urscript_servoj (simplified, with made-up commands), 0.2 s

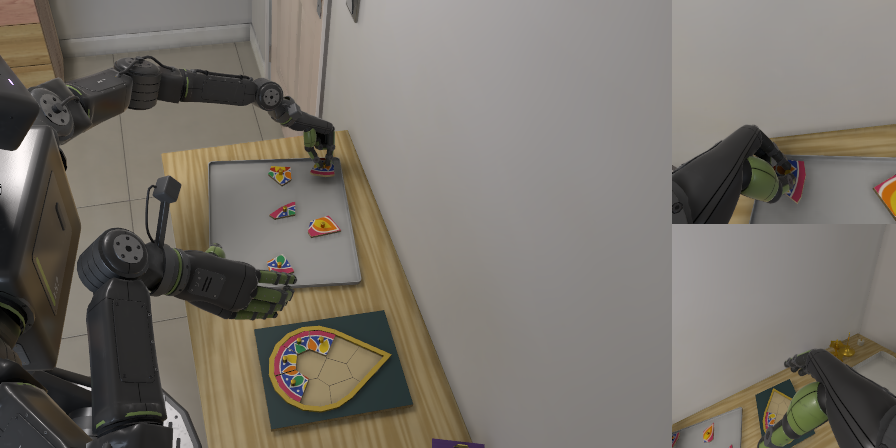R joints 104 48 -69 143 -112 91 -39, 387 -73 449, 33 65 -68, 87 -50 -6, 96, tips 15 -12 123, 21 106 124, 4 106 125, -13 107 122, -28 104 102. L joints 38 59 -48 51 102 -31 1, 562 525 52, 20 -42 -89, -90 -43 0, 0, tips 15 -35 124, 16 -55 126, 6 -45 65, -10 -42 58, -22 -41 52. Torso joints 395. Base. Camera 390 -673 1264, 12 63 -77, 99 -9 8
right: servoj([1.8237, 0.8415, -1.1980, 2.4930, -1.9566, 1.5880, -0.6779])
right: rq_move(0)
right: set_thumb([0.015, -0.012, 0.123])
right: set_index([0.021, 0.106, 0.124])
right: set_middle([0.004, 0.106, 0.125])
right: set_ring([-0.013, 0.107, 0.122])
right: set_little([-0.028, 0.104, 0.102])
left: servoj([0.6661, 1.0278, -0.8360, 0.8918, 1.7833, -0.5448, 0.0219])
left: rq_move(255)
left: set_thumb([0.015, -0.035, 0.124])
left: set_index([0.016, -0.055, 0.126])
left: set_middle([0.006, -0.045, 0.065])
left: set_ring([-0.010, -0.042, 0.058])
left: set_little([-0.022, -0.041, 0.052])
set_torso([0.395])
set_base([0.000, 0.000, 0.0000])

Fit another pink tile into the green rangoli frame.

left: servoj([0.6647, 1.0795, -0.8880, 1.0201, 1.6964, -0.5054, 0.1876])
left: rq_move(254)
left: set_thumb([0.016, -0.044, 0.122])
left: set_index([0.017, -0.047, 0.123])
left: set_little([-0.021, -0.040, 0.053])
